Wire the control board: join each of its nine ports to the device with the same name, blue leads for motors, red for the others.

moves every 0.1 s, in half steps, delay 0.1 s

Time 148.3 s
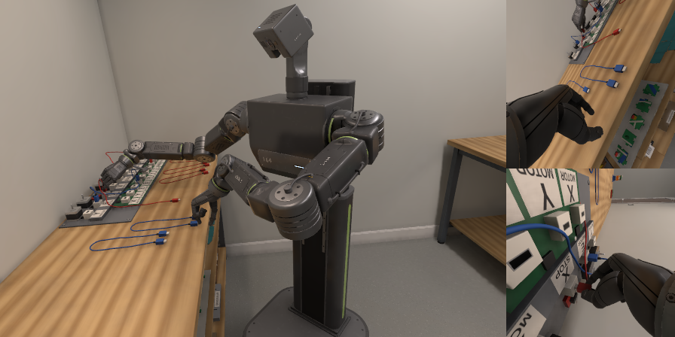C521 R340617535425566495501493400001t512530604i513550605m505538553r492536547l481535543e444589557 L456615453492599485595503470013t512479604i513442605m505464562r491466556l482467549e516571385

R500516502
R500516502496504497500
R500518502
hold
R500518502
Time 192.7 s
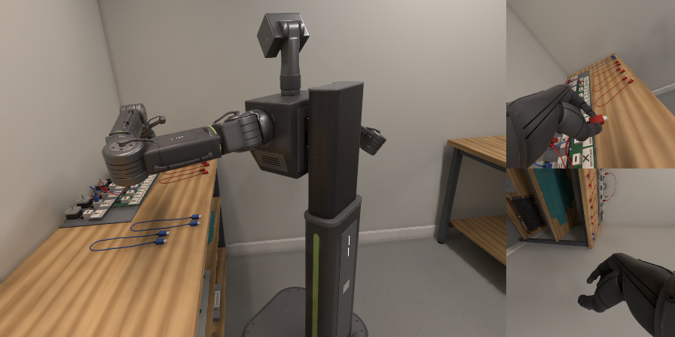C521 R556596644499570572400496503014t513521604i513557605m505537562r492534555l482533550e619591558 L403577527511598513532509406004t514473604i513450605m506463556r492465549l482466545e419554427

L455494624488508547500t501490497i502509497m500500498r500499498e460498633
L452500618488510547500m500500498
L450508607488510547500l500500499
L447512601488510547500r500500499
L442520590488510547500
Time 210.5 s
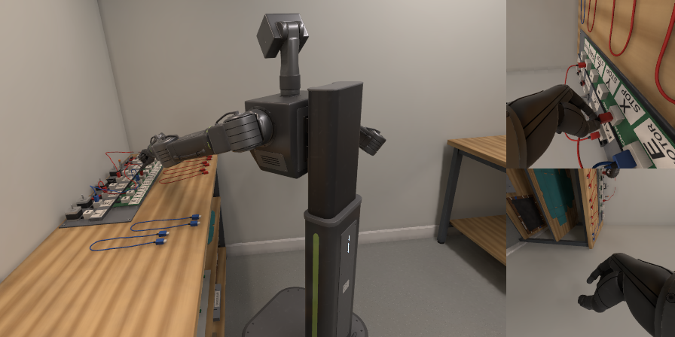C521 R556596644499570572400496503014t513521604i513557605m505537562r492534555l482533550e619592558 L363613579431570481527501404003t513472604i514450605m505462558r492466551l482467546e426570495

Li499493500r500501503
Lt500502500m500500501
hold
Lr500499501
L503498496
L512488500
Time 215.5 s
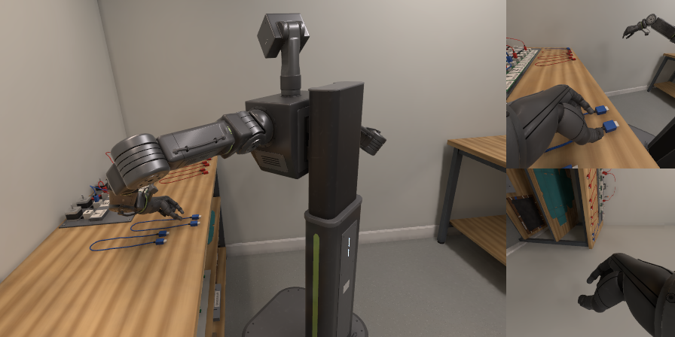C521 R556596644499570572400496503014t513521604i513557605m505537562r492534555l482533550e619592558 L432619472569572505507500400017t512481604i512440605m505463562r492466555l482467550e439547399

L518520503
L536538506
L545548508500502498500
L542544505
L530530503
L518518501
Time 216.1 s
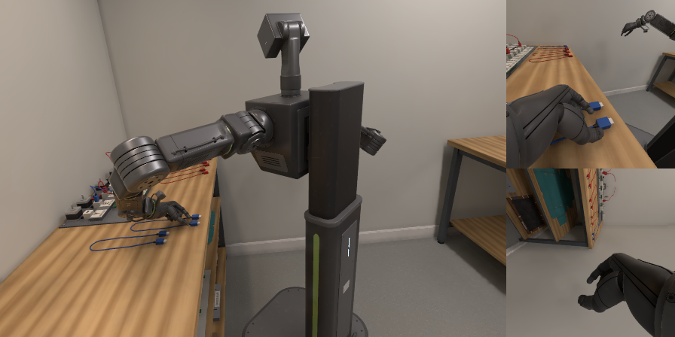C521 R556596644499570572400496503014t513521604i513557605m505537562r492534555l482533550e619592558 L437625473570571505507500400017t512481604i512440605m505463562r492466555l482467550e438549400

L508506499
hold
hold
hold
L503500496500498502500t500495500i500505500
L505502497
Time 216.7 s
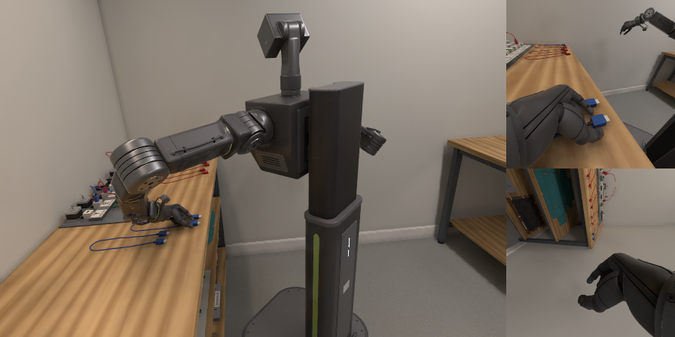C521 R556596644499570572400496503014t513521604i513557605m505537562r492534555l482533550e619592558 L440627473570571504506500400016t512481604i512440605m505463562r492466555l482467550e438549400

Lt500495500i500505500
Lt500496500i501505500
L502500498t500496500i501505500
Lt499495500i500505500
Lt499497499i500502499
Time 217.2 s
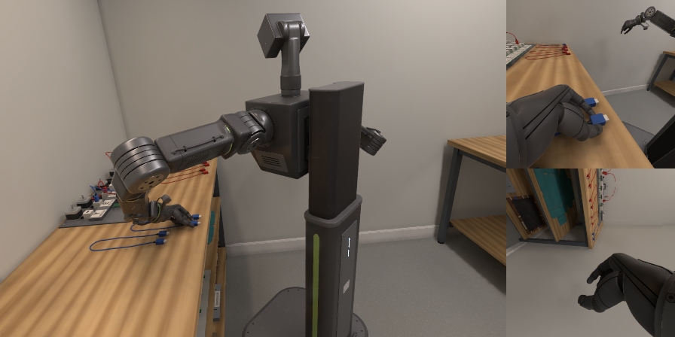C521 R556596644499570572400496503014t513521604i513557605m505537562r492534555l482533550e619592558 L440627473569572505507500400007t513475605i513447606m505463562r492466555l482467550e438549400

L500496498t500493498i501507498m500500499r500500499l500500499
L500478498t501489496i502510496m500500497r500500497l501500498
L500454500t500493498i501507498
L502438500t500497499i500504499m500500497r500500498l501500498
L502434500m500500497r500500498l500500498
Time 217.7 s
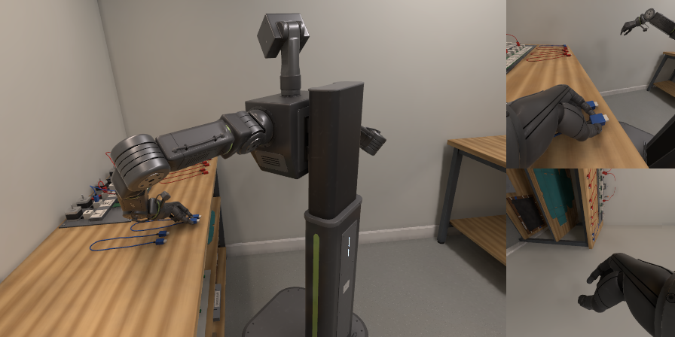C521 R556596644499570572400496503014t513521604i513557605m505537562r492534555l482533550e619592558 L440623473569572505507500400006t513474604i513448605m505463559r492466553l483467548e439547399

L502452500t500496499
Lt501494498i501506498m500500498r500499498l500499499
L502490498t501496499i501504499l500499499
hold
Lt500496499
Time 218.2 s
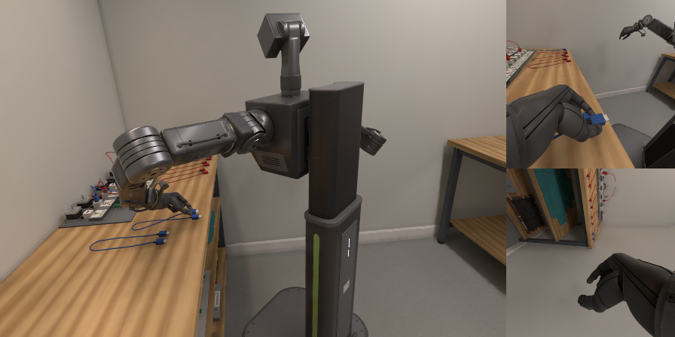C521 R556596644499570572400496503014t513521604i513557605m505537562r492534555l482533550e619592558 L440616473569572505507500400007t513475604i513448605m506463556r492465550l482466546e442543397

Lm500500501
L491494505501498506500e507504493
L475484516499498518500e505500497
L459474528499500532500e505498497
L447466538497500542500
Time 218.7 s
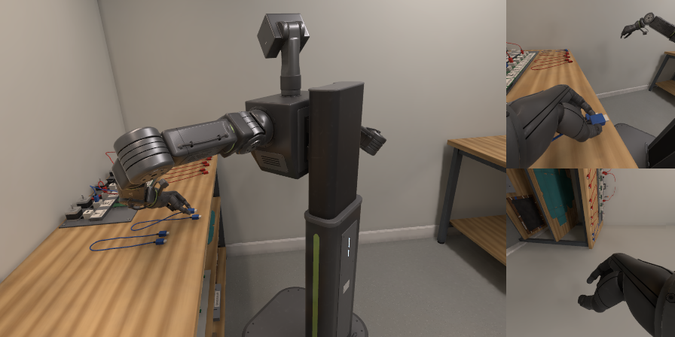C521 R556596644499570572400496503014t513521604i513557605m505537562r492534555l482533550e619591558 L437614474564577505508500400007t513475604i513447605m506463557r492465550l482466545e442542397

L438462542498500550500
L436460544497500552500
L434458544497500552500t501495499
L436460544497500552500t501496499i500504499
L436460544497500552500t501495499i500505499
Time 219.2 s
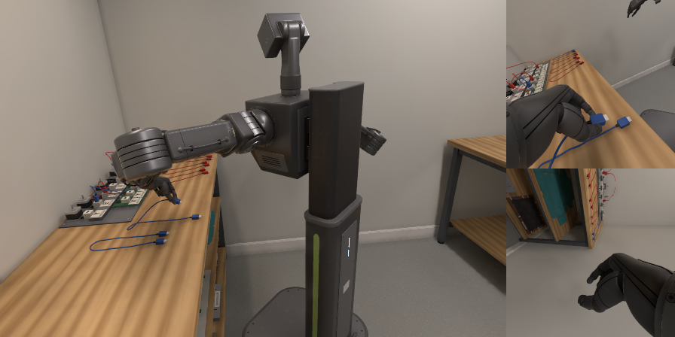C521 R556596644499570572400496503014t513521604i513557605m505537562r492534555l482533550e619591558 L425608482537593503507500400007t513474604i513447605m506463557r492465550l482466545e442542397

L436460544499500553500
L436460544499498553500t500496499i501504499m500500499
L436462544499498553500
L436464544497500552500t500495499i501505498
L436464544497500552500t500494499i501506498
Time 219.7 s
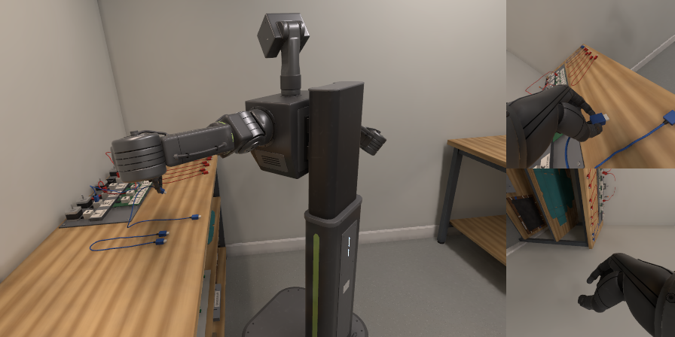C521 R556596644499570572400496503014t513521604i513557605m505537562r492534555l482533550e619591558 L411601491502600502507501400007t514474604i513447605m506463556r492465550l482466545e439544400

L436464544497500552500t500493498i501507498m500500499r499499499l500500499
L436464544497500552500t500491498i501508498m500500498r499499498
L432468545497500552500i501509497l500499498
L427478549497500554500t501490497m500499498r500499498
L418494555497500554500
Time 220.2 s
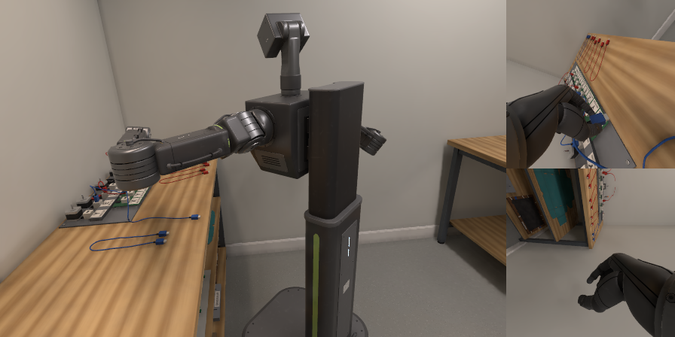C521 R556596644499570572400496503014t513521604i513557605m505537562r492534555l482533550e619591558 L396594500468595499507502400006t513474604i513448605m506463554r491465548l482465544e433550405

L405514561497500554500
L395534568497500552500
L391552569498500550500
L402566563497500542500e472568572
L425576548499500532500e482558560
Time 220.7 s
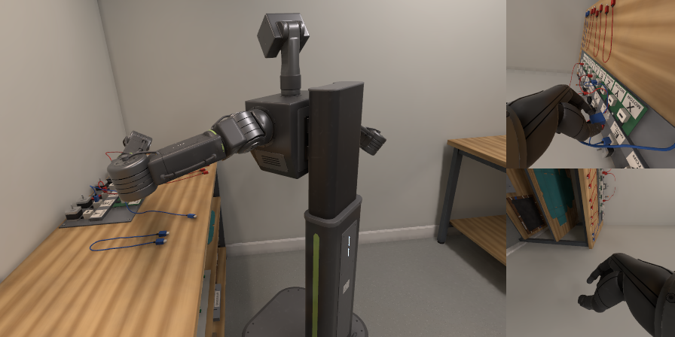C521 R556596644499570572400496503014t513521604i513557605m505537562r492534555l482533550e619591558 L375598513437578498506502400006t514473604i513448605m506462553r491464547l482465543e425562418

L452578531498500522500e491546541
L477576514
L493562503
L500542500t500493498i501508498m500500499
Lt499496499i500505499m500501500
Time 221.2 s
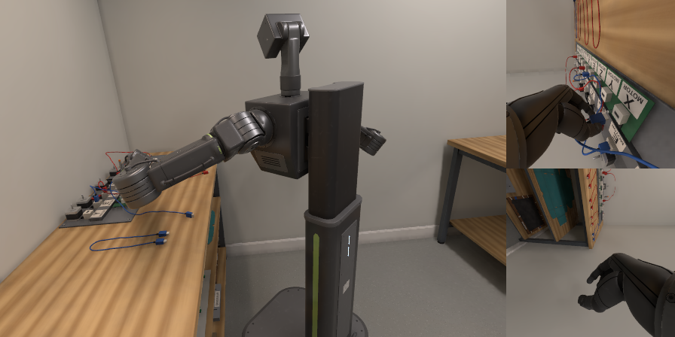C521 R556596644499570572400496503014t513521604i513557605m505537562r492534555l482533550e619592558 L367611518428570497506502400006t514473604i513448605m506462553r491464547l482465543e423571426

L500508498t499497499i500504499m500501502r500501501l500501501
Lr500501502
Lm500500503r500501502l501501502
Lr500500502
hold
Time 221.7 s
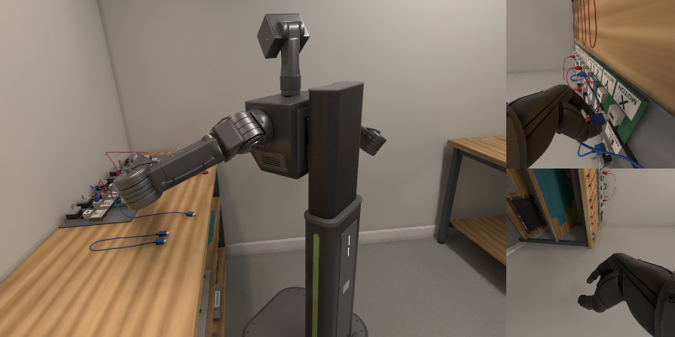C521 R556596644499570572400496503014t513521604i513557605m505537562r492534555l482533550e619592558 L367613518428570497506502400007t513475604i513447605m506463556r492465549l482466545e423572427

hold
hold
hold
L503498496
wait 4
L504504501500498510500
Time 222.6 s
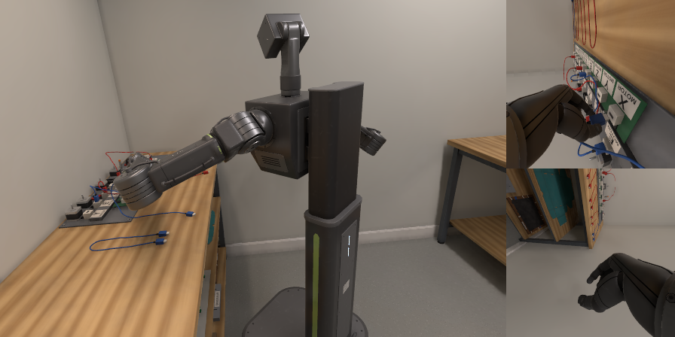C521 R556596644499570572400496503014t513521604i513557605m505537562r492534555l482533550e619592558 L367613518428570497506502400007t513475604i513447605m506463556r492465550l482466545e423572426

L506508503499496516500
L506512503499498516500
L504512501500498510500
L502510498
L500508498500502502500
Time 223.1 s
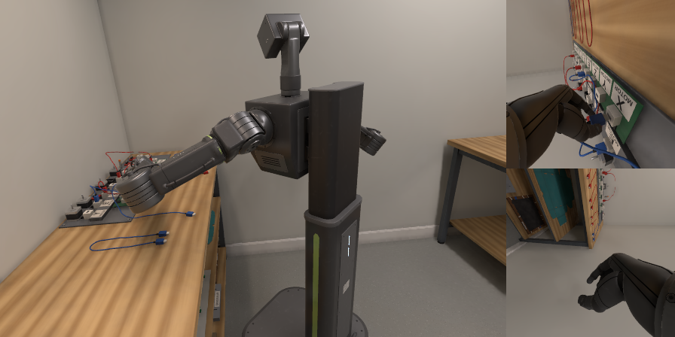C521 R556596644499570572400496503014t513521604i513557605m505537562r492534555l482533550e619592558 L368615518423564496507502400007t513475604i513447605m506463556r492465550l482466545e424575427

L501504496500512500500
L501504496500518500500
L501504496500508500500
L500502500500490500500t502496499
L500502502500474500500
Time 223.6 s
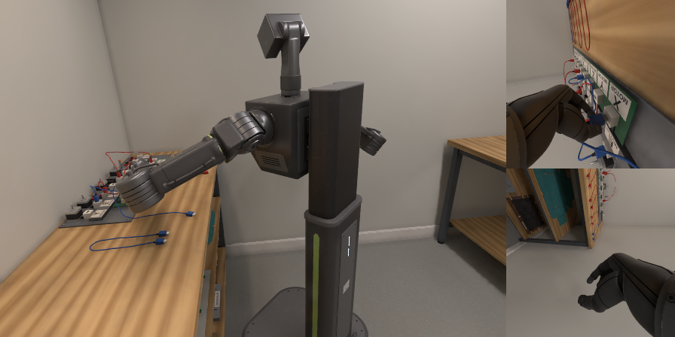C521 R556596644499570572400496503014t513521604i513557605m505537562r492534555l482533550e619592558 L368616518423564501501502400007t512474604i513447605m506463556r492465550l482466545e424574425

L501502504502470500500t502495499i501505499
L502502500500484500500t502494499i501506499
L502502498500502500500t502493498i501507498m500500499r500500499l500499499
L501502496500510500500t502492498i501508497m500500498r500500498
Lt502491498i501509497l500500498
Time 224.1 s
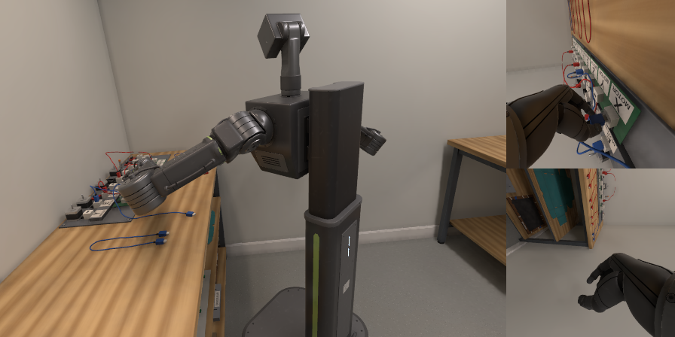C521 R556596644499570572400496503014t513521604i513557605m505537562r492534555l482533550e619592558 L368616519423564493512502401006t513474604i513448605m506463556r492465550l482466545e424577428

Li501510497m500500498r500499498l500500498
Lm500499498
hold
hold
L500500498500516498500
L501500496500526498500
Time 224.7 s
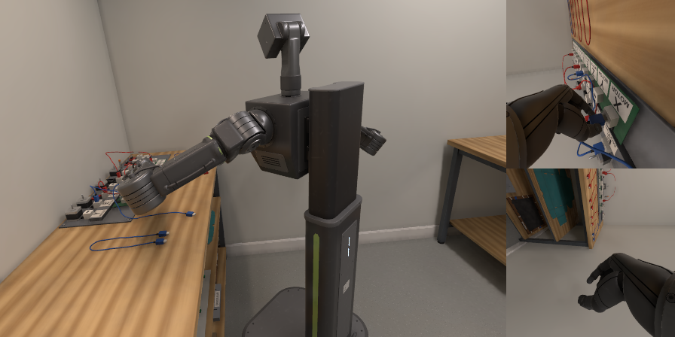C521 R556596644499570572400496503014t513521604i513557605m505537562r492534555l482533550e619592558 L368616519423564495509503400006t513474604i513448605m506462553r492464547l482465543e424576427

L501500496502516498500
L500500498502496500500t503490497i501509497l500499500
L500500502502478500500
L500502502500472500500
L500502500500484500500
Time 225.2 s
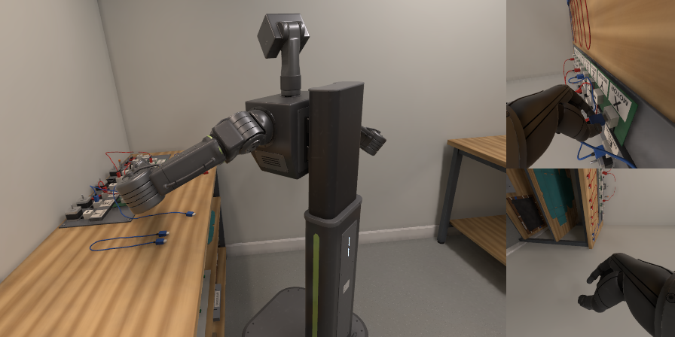C521 R556596644499570572400496503014t513521604i513557605m505537562r492534555l482533550e619592558 L368616519423564499504503400006t513474604i513448605m506462553r492464547l482465543e424575426

L500502498500500500500
L501502496500508500500
hold
L500502498500504500500
hold
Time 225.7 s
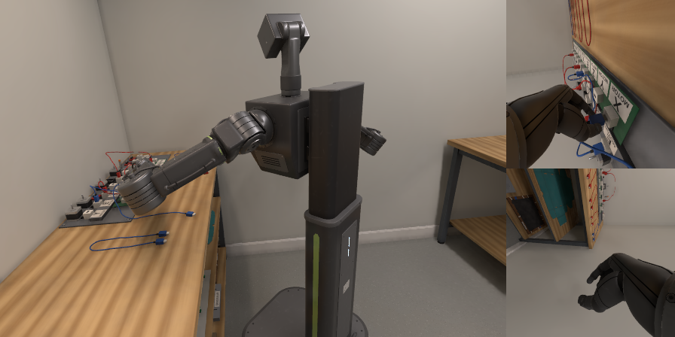C521 R556596644499570572400496503014t513521604i513557605m505537562r492534555l482533550e619592558 L368616518423564496508503400006t513474604i513448605m506462553r492464547l482465543e424576427

hold
hold
L500504498502500500500t503482494i503517494m500501501l500501501
Lt505472487i506527486
L500506498504498501500t506468484i507530483
